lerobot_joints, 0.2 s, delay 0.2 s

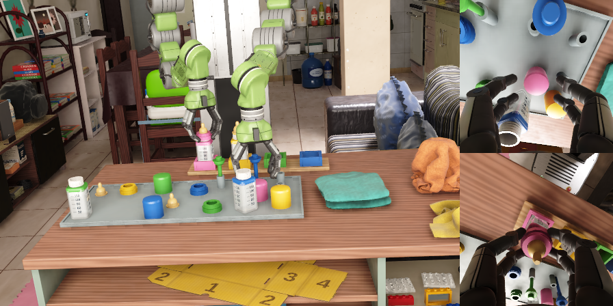R joints -21 -34 64 85 117 152 24, 378 -86 114, 1 1 -100, -39 92 0, 32, tips 19 -23 146, 18 25 145, -18 24 145, -18 -24 145. L joints -12 47 19 22 33 -106 -36, 660 74 80, 0 0 -100, -14 99 0, 63, tips 18 40 146, 18 -39 146, -18 -39 146, -18 39 146. Torso joints 729. Base. Camera 2099 88 594, -95 -5 -30, -3 100 -8
{"right_j1.pos": -20.5, "right_j2.pos": -33.5, "right_j3.pos": 63.8, "right_j4.pos": 84.9, "right_j5.pos": 116.6, "right_j6.pos": 152.1, "right_j7.pos": 24.0, "right_grip.pos": 26, "right_thumb_x.pos": 19.4, "right_thumb_y.pos": -23.3, "right_thumb_z.pos": 145.6, "right_index_x.pos": 18.4, "right_index_y.pos": 25.0, "right_index_z.pos": 145.3, "right_middle_x.pos": -18.4, "right_middle_y.pos": 24.0, "right_middle_z.pos": 145.3, "right_ring_x.pos": -18.4, "right_ring_y.pos": -23.9, "right_ring_z.pos": 145.3, "left_j1.pos": -12.0, "left_j2.pos": 46.6, "left_j3.pos": 18.7, "left_j4.pos": 21.8, "left_j5.pos": 33.4, "left_j6.pos": -105.7, "left_j7.pos": -36.3, "left_grip.pos": 50, "left_thumb_x.pos": 18.5, "left_thumb_y.pos": 39.7, "left_thumb_z.pos": 146.4, "left_index_x.pos": 18.4, "left_index_y.pos": -39.4, "left_index_z.pos": 146.4, "left_middle_x.pos": -18.4, "left_middle_y.pos": -39.2, "left_middle_z.pos": 146.5, "left_ring_x.pos": -18.4, "left_ring_y.pos": 39.2, "left_ring_z.pos": 146.5, "t1.pos": 729.4, "forward.pos": 0.0, "left.pos": 0.0, "turn_left.pos": 0.0}

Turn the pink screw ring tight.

{"right_j1.pos": -20.7, "right_j2.pos": -31.9, "right_j3.pos": 60.3, "right_j4.pos": 86.0, "right_j5.pos": 117.2, "right_j6.pos": 151.4, "right_j7.pos": 43.7, "right_grip.pos": 14, "right_thumb_x.pos": 18.1, "right_thumb_y.pos": -4.9, "right_thumb_z.pos": 139.0, "right_index_x.pos": 18.4, "right_index_y.pos": -2.8, "right_index_z.pos": 134.7, "right_middle_x.pos": -18.4, "right_middle_y.pos": -2.8, "right_middle_z.pos": 135.4, "right_ring_x.pos": -18.4, "right_ring_y.pos": 2.9, "right_ring_z.pos": 135.5, "left_j1.pos": -12.0, "left_j2.pos": 47.5, "left_j3.pos": 17.8, "left_j4.pos": 21.4, "left_j5.pos": 33.1, "left_j6.pos": -105.1, "left_j7.pos": -36.6, "left_grip.pos": 50, "left_thumb_x.pos": 18.5, "left_thumb_y.pos": 39.9, "left_thumb_z.pos": 146.4, "left_index_x.pos": 18.4, "left_index_y.pos": -38.8, "left_index_z.pos": 146.4, "left_middle_x.pos": -18.4, "left_middle_y.pos": -38.7, "left_middle_z.pos": 146.5, "left_ring_x.pos": -18.4, "left_ring_y.pos": 38.7, "left_ring_z.pos": 146.5, "t1.pos": 729.9, "forward.pos": 0.2, "left.pos": -0.1, "turn_left.pos": 0.0}
